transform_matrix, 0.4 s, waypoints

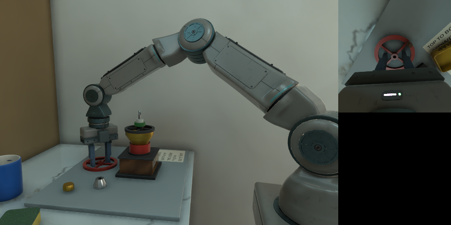R 654 -142 24, 0 0 -100, -62 -78 0, 40. Camera 258 504 316, 24 -96 -17, -97 -25 1
matrix: 0.781 -0.624 0.002 0.654 -0.624 -0.781 -0.003 -0.142 0.004 0.001 -1.000 0.024; gripper: 0.040

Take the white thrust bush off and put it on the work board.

matrix: 0.781 -0.625 0.002 0.655 -0.625 -0.781 -0.002 -0.142 0.003 0.001 -1.000 0.038
